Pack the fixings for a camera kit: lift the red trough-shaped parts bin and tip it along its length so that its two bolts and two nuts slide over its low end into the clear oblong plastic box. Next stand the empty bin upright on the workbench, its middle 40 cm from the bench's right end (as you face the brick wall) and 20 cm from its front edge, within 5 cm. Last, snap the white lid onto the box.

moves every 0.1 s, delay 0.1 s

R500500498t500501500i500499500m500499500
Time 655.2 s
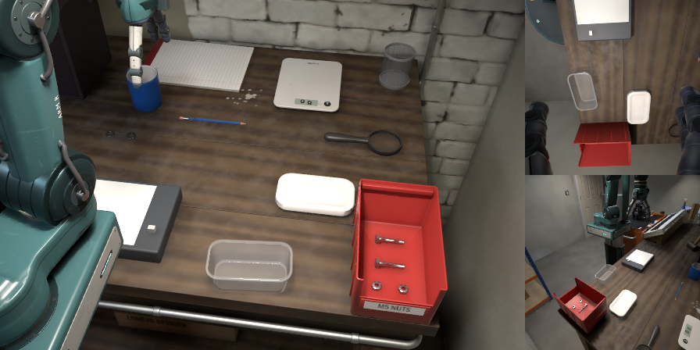C546 R449621436500600500515500599106t500437622i510562623m490562623e426572383

R504502497500502500500t500509500i500491500m500491500
R509506495499505499500t500512500i500488500m500488500
R517512493499509499500t500511500i500489500m500489500
R524517490499513499500t500508499i500490499m500490499
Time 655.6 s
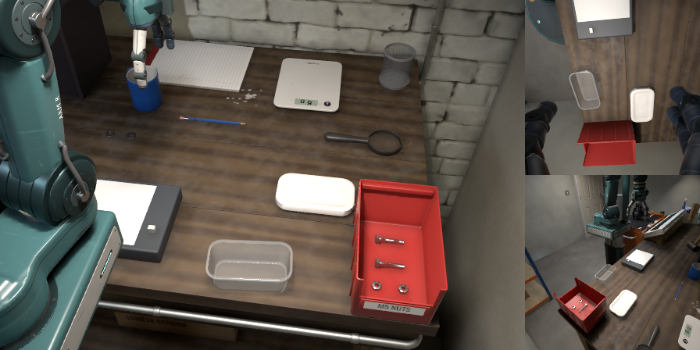C546 R451623436501600499518501598096t500444623i510555624m490555624e426572383

R530521488498515498500t500507499i500490499m500490499
R533523487497517498500t500506500i500489500m500489500
R533524487497518498500t500506500i500488500m500488500
R533524487498517497500t500507500i500495500m500495500
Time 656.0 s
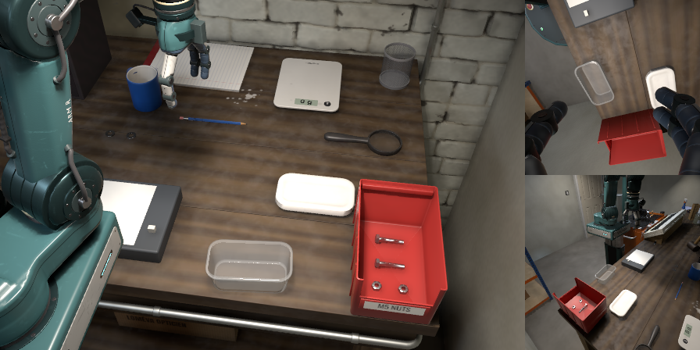C546 R464632431502600495540503592074t500454622i510542623m490542623e431573385

R533523487498517497500t500508500i500495500m500495500
R533523486498518498500t500508500
R533523487497518498500t500501500i500495500m500495500
R533524487497517497500t500513499i500485498m500485498
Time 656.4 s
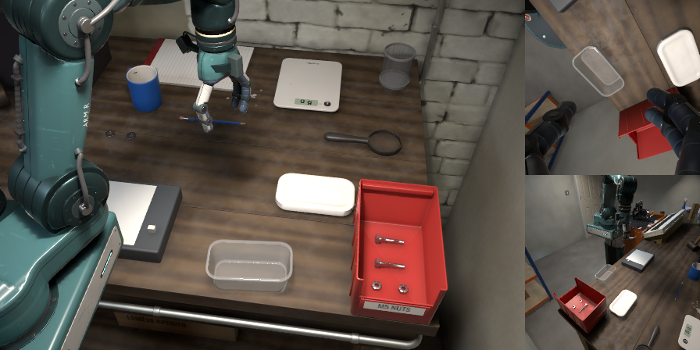C546 R480644425503599490566506575058t500463622i510535623m490535623e439575388

R533524487498517497500t500502500i500499500m500499500
R532523487498518497500t500511499i500495500m500495500
R532523487498518497500t500497500i500507501m500507501
R532523487498517498500
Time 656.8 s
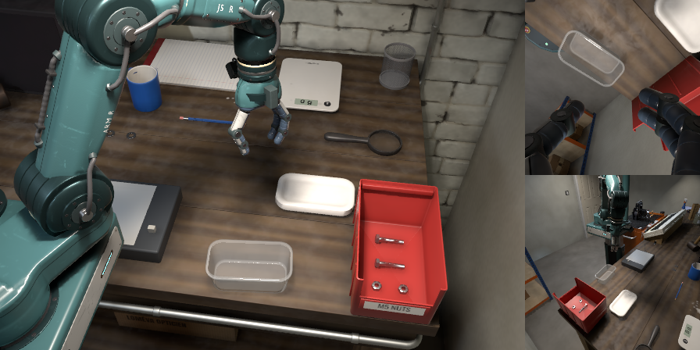C546 R495655420503599485584506555044t500470622i510529623m490529623e450579392

R533523487498517498500
R533524487497518497500
R532524487497518497500
R532523487498517497500
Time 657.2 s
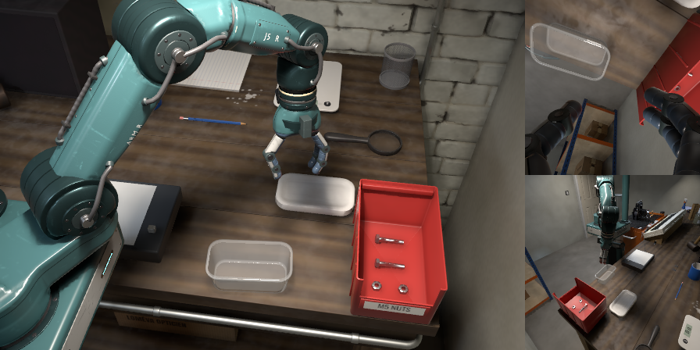C546 R510666415501598480595505530053t500466622i510533623m490533623e464587395

R532523487498517497500
R532523487498517497500
R530522488498517497500
R528520489498515498500
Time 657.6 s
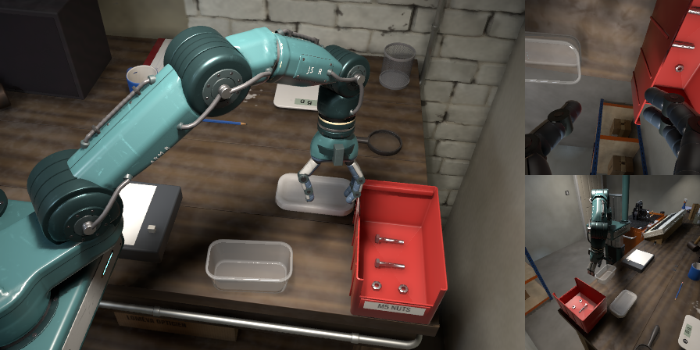C546 R525676410498597477600503503054t500466622i510534623m490534623e477600395

R522516491498512498500
R514512493499509498500
R507506496500505498500
R501501498500502499500
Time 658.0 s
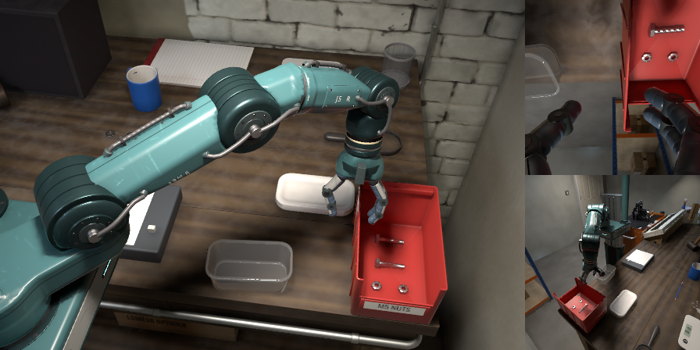C546 R534683407496597474599501487054t500466622i510534623m490534623e486615394

hold
hold
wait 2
R498499498
R497498497
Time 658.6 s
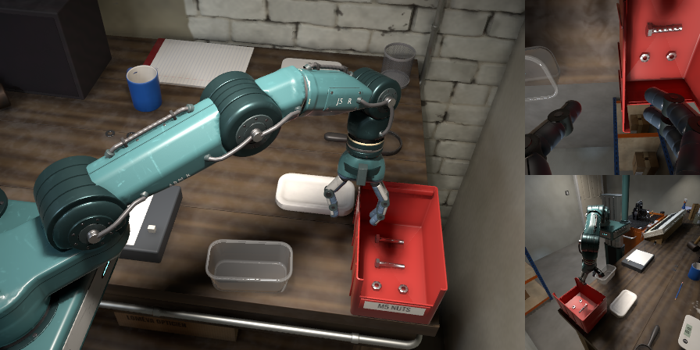C546 R535683406496597474599500485054t500466622i510534623m490534623e486616394

hold
hold
hold
R498506500
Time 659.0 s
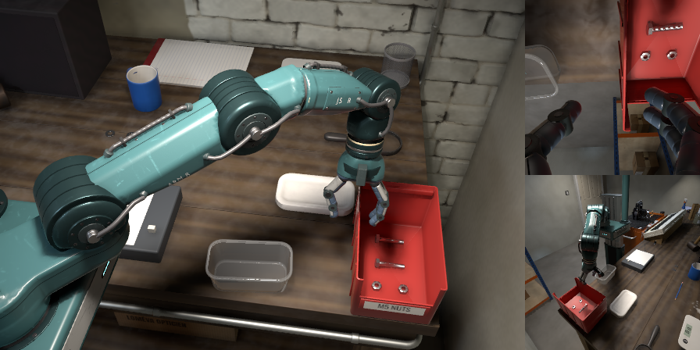C546 R534683406496597474599500485054t500466622i510534623m490534623e486615393

R498515500500499500500
R498524500
R497530499
R497530499
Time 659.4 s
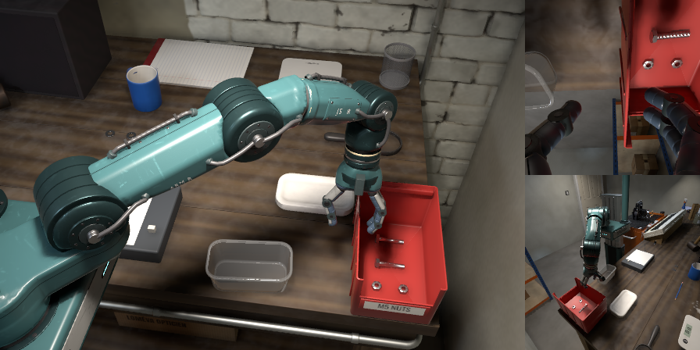C546 R534691407496597474599500486054t500466622i510534623m490534623e487619394

R498527499
R498521499
R498514498
R498506498
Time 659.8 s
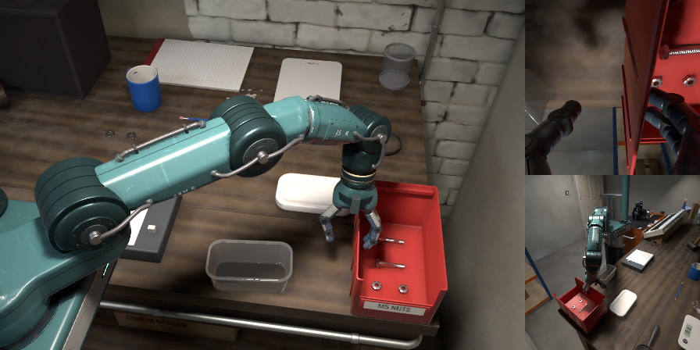C546 R534702407496596474599500486054t500466622i510534623m490534623e488627394

hold
R498499499
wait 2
Rt500510503i500496502m500496502
Rt500528504i500490505m500490505
Rt500547499i500480507m500480507
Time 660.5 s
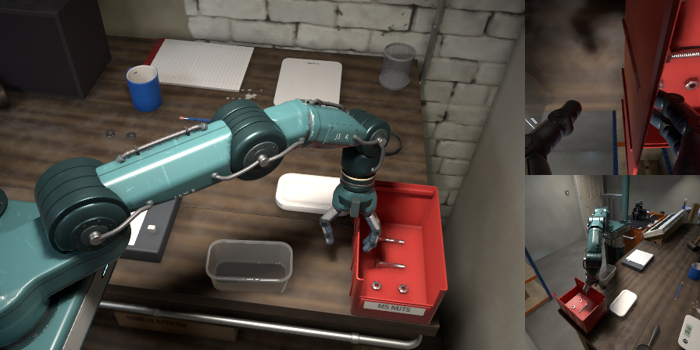C546 R534703407496597474599500486052t500467623i510533624m490533624e488629394

Rt500557486i500479505m500479505
Ri500482502m500482502
Rt500526486i500487500m500487500
Rt500522486i500484499m500484499
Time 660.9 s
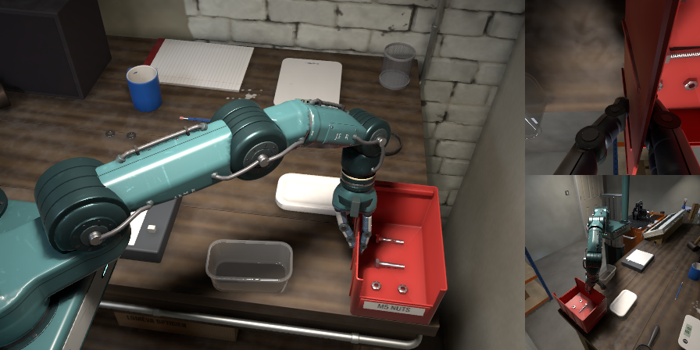C546 R534703407496597474599500486000t500511624i510523632m490523632e488628394

Rt500523485i500482498m500482498
Rt500524483m500481498
R498498498500501498500t500526482i500477497
R498497499500503497500t500528479i500476496m500479497
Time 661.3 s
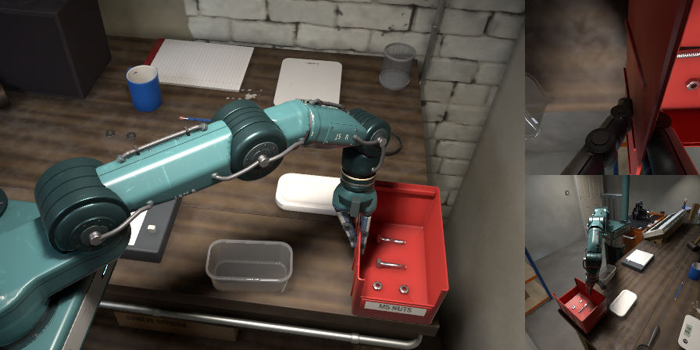C546 R534703407496597474599500486000t500512623i510525633m490524633e488629394

R498493500500505495500t500530477i500473495m500477497
R498488500499505493500t500532474i500471494m500475496
R498480500499504494500t500534472i500471494m500473495
R498472499t500535469i500469493m500470495
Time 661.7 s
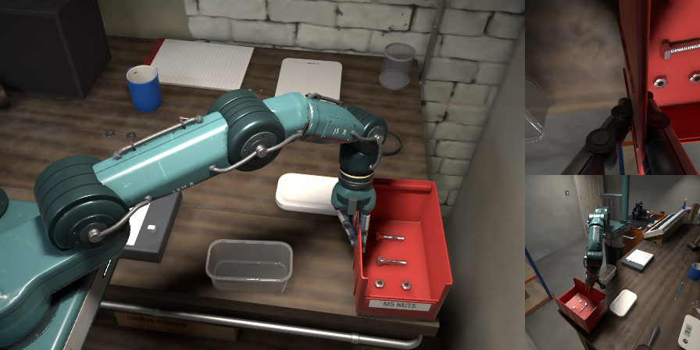C546 R534702407499597474598496481000t500513623i510523633m490526633e487623395

R499473499i500467492m500468493
R499481499t500535468i500465491m500463491
R499490499i500464490m500461490
R499495499t500536466i500462489m500460488
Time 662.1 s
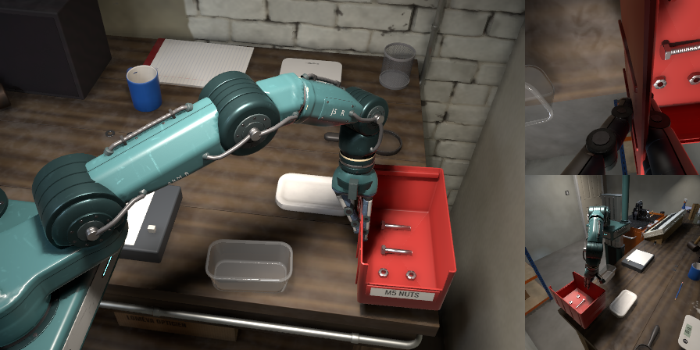C546 R534692407501596473597493478000t500513623i510523633m490525633e486617395

Ri500461488m500458487
R498498499500500498500t500538464i500460487m500457486
Ri500459486m500457486
Rt500539463i500458485m500455485
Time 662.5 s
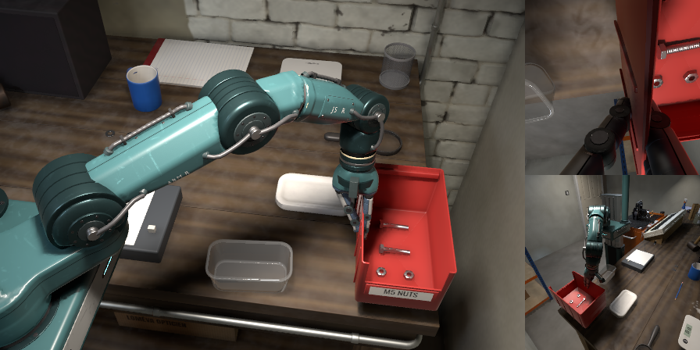C546 R534691407501596473597493478000t500512624i510521633m490523633e485616395

R499497499501500498500i500456484m500454484
R498493499503499498500t500539462i500455483m500452482e496495502
R495487498506498498500i500454482m500451481
R491479497510496497500t500539461i500453480m500450480
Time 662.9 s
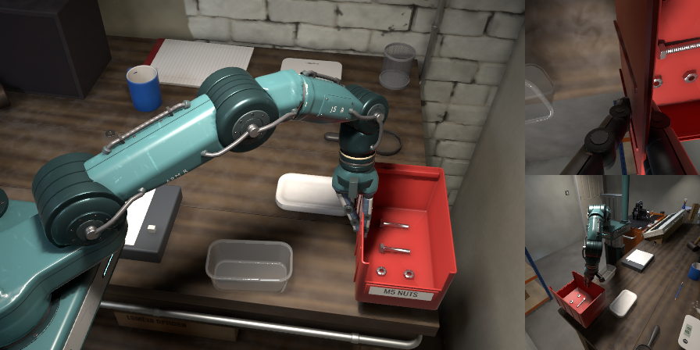C546 R534691407501597475597493479000t500511624i510521632m490523633e485615395

R488473494513495497500i500451479m500449479
R483472493515494497500t500540460
R478473494516493497500i500451479
R472477496517492497500t500541459
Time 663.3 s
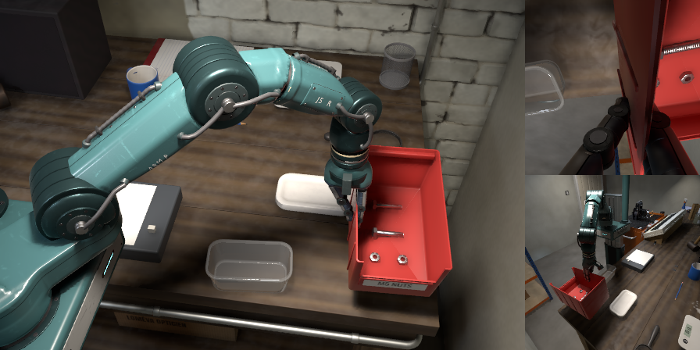C546 R529681405505600494599494485000t500510624i510519632m490521632e478598389

R466481497517492497500
R462484497517492498500i500451478
R461487497517492498500
R462490497518492497500
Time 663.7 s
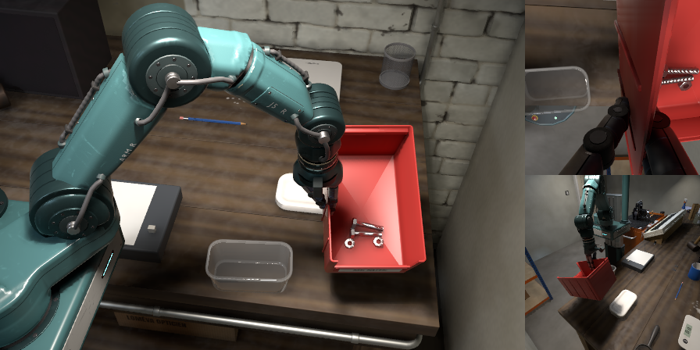C546 R515673405507598520600494495000t500510624i510520632m490520632e466584380

R461493497518493497500
R461495497517493498500
R461496498517492498500
R462497499518492497500e490499494
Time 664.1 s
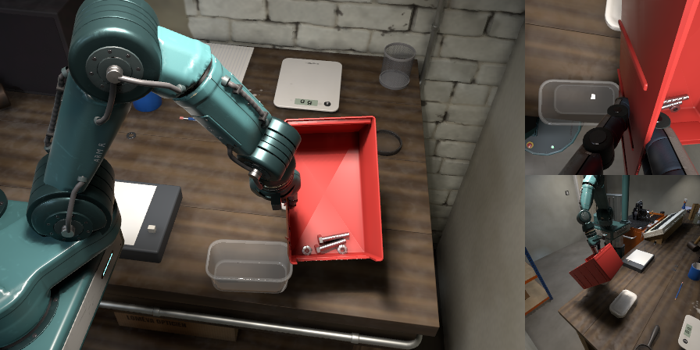C546 R499670404506589545600491504000t500510624i510520632m490519632e456577373

R462498499518493497500i500451479e494503495
R461500500518494497500i500450478e499506492
R461501500518494497500i500451479e505511488
R465502500519493498500i500450478m500452479e511515484
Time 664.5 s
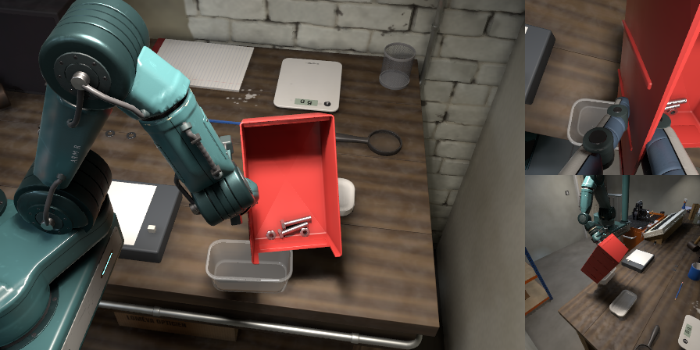C546 R482670404503574567598486511000t500510625i510520632m490519632e453577370

R470504499519493498500e516521480
R477505499517494498500i500451479e517525480
R482506499516495498500t500542459i500450478m500452477e518526480
R487505499513496498500i500450479m500451477
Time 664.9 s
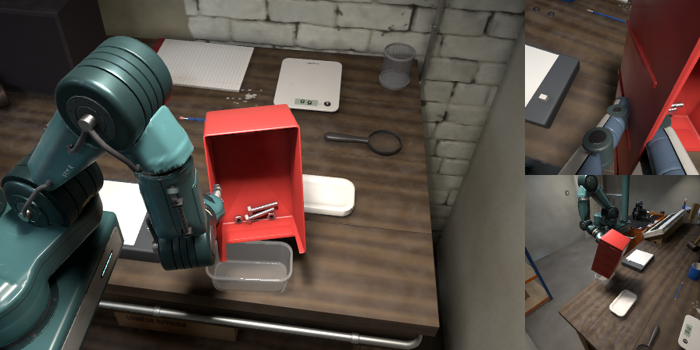C546 R470671405499556583597481514000t500509625i510521632m490518632e459585361

R492502498509498499500i500449478
R495500498505499499500i500450479m500452478
Re498505502
R499499499502499499500
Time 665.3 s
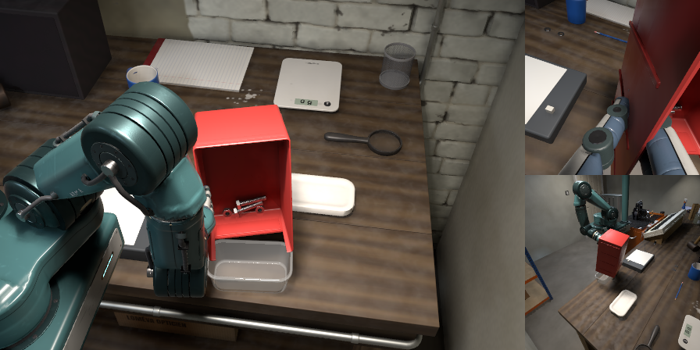C546 R465673405495542591597478515000t500509625i510521632m490517632e464592355

Re497501503
Rm500453478
hold
hold
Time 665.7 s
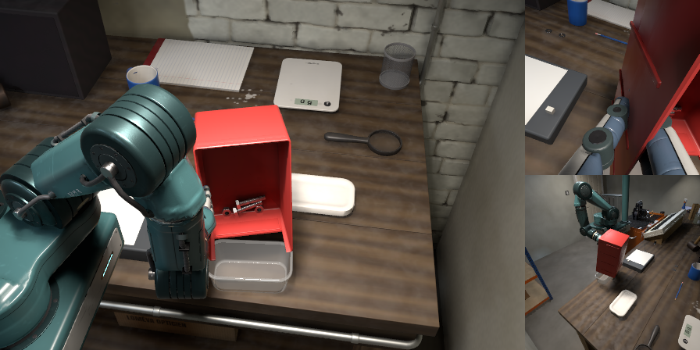C546 R465673405495541591596478516000t500509625i510521632m490517632e463593355

R499501498503501499500
R499505496506502499500
R500509494510504499500
R500512492512505500500
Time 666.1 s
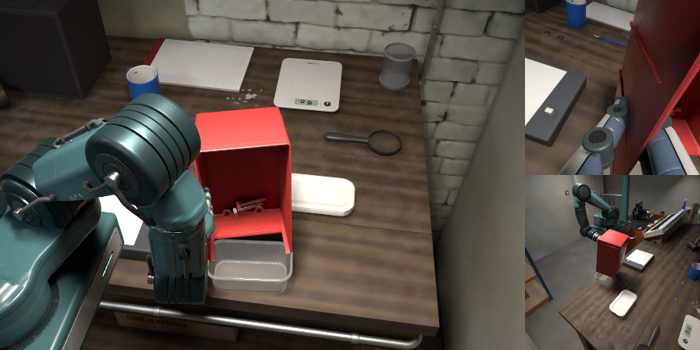C546 R465675405496538593597478513000t500509625i510521632m490517632e465596353

R500511492512504500500
R500508492511503500500
R499505493509502499500
R499501493508501499500
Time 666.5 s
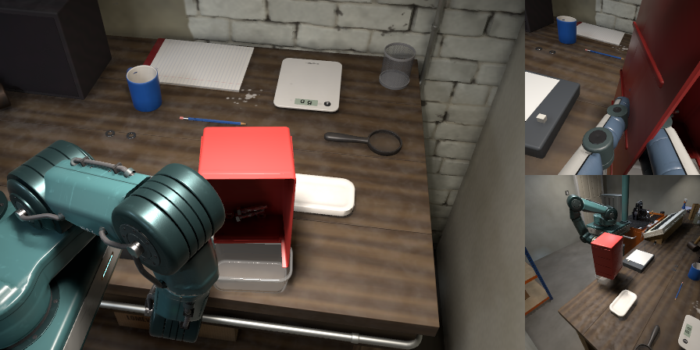C546 R466679402501522598598479503000t500509625i510522632m490517632e471610341

R499498493508500499500
R499497493508500498500
R499497493508500498500
R499498493508500499500m500453478
